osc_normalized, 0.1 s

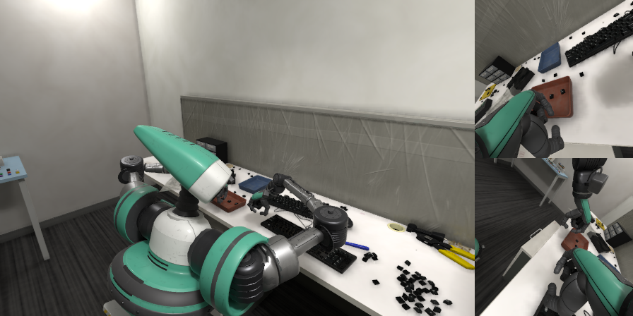R 556 48 88, 1 1 -100, -3 100 1, 9, tips 18 30 106, 18 65 108, 6 44 74, -10 40 66, -22 39 60. L 551 266 83, 0 0 -100, -95 -31 0, 10, tips 18 -29 106, 18 -64 108, 6 -43 74, -10 -40 66, -21 -39 60. Base. Camera -265 -501 702, 73 60 -33, 63 -78 -1

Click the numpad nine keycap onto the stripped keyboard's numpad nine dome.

[0.000, 0.000, 0.000, 0.000, 0.000, 0.000, 0.80, 0.000, 0.000, 0.000, 0.000, 0.000, 0.000, 0.000, 0.000, 0.000, 0.000, 0.000, 0.000, 0.000, 0.000, 0.000, 0.000, 0.000, 0.000, 0.000, 0.000, 0.000, 0.80, 0.000, 0.000, 0.000, 0.000, 0.000, 0.000, 0.000, 0.000, 0.000, 0.000, 0.000, 0.000, 0.000, 0.000, 0.000, 0.028, 0.194, -0.008]
